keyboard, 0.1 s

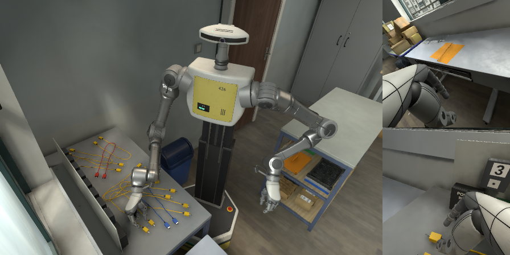R -198 1094 644, 40 87 -30, -61 0 -79, 17, tips 15 27 134, 16 74 135, 7 47 80, -11 44 71. L 412 1027 704, -17 98 -3, -13 0 99, 17, tips 15 -27 134, 16 -74 136, 7 -47 80, -11 -43 72. Base. Camera 1146, 3 61 79, 100 -4 0

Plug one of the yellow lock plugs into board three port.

R> d1 f2 s1 x2 thumb 0 2 0 index 1 -2 0
